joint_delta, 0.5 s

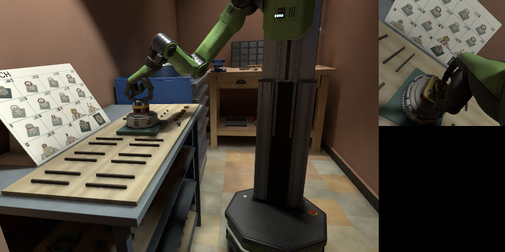R joints 14 35 101 -102 66, 483 -445 940, -1 -1 -100, 32 -95 0, 12, tips 18 27 107, 18 65 108, 6 45 63, -10 42 56. Torso joints 761. Base. Camera 1163 130 1121, -83 -46 -31, -47 88 -5

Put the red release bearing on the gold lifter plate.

R487495488531495488t500507496i501492497m500500500r500499500 B500500500
